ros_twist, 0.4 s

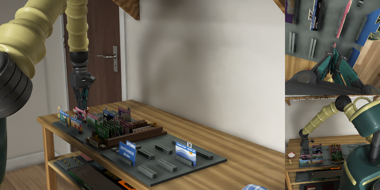R 750 164 86, 0 0 -100, -93 36 0, 0. Camera -486 -1029 541, 80 56 -24, 57 -82 -2

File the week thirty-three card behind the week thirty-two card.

twist: {linear: {x: 0.000, y: -0.001, z: 0.073}, angular: {x: 0.00, y: 0.00, z: 0.00}}
gripper: {position: 0.000}
